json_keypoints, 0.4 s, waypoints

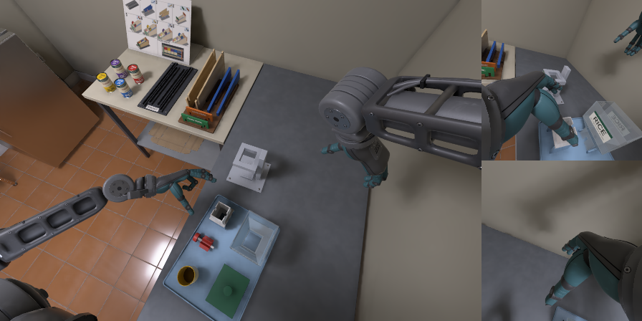R 511 -133 372, 15 12 -98, -11 -99 -13, 96, tips 15 -12 123, 21 106 124, 4 106 125, -13 107 122. L 344 204 200, -10 -81 -57, -99 12 0, 96, tips 15 12 123, 24 -105 124, 6 -106 125, -10 -40 66. Base. Head 22 63. Camera 218 24 804, 42 17 -89, 38 -93 0
{"right": {"points": [493.0, -147.0, 489.7, 517.5, -76.0, 379.5, 504.8, -190.2, 364.1], "thumb": [14.9, -12.0, 123.1], "index": [21.1, 105.6, 124.2], "middle": [3.9, 106.3, 125.3], "ring": [-12.5, 106.7, 121.6]}, "left": {"points": [355.7, 302.1, 269.0, 286.2, 211.4, 200.4, 401.4, 197.3, 200.4], "thumb": [15.0, 12.3, 123.0], "index": [23.9, -105.4, 124.4], "middle": [5.9, -106.2, 125.3], "ring": [-10.2, -40.3, 66.1]}, "base": [0.0, 0.0, 0.000], "head": [0.386, 1.105]}

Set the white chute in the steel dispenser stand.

{"right": {"points": [493.0, -146.9, 489.6, 517.4, -75.9, 379.5, 504.7, -190.2, 364.1]}, "left": {"points": [354.2, 297.0, 218.0, 291.6, 205.5, 149.4, 392.9, 193.1, 149.3], "thumb": [15.0, 2.3, 124.0], "index": [23.9, -95.6, 125.6], "middle": [5.9, -94.2, 125.3], "ring": [-10.2, -39.7, 66.1]}, "base": [-0.2, 0.0, 0.000], "head": [0.384, 1.105]}
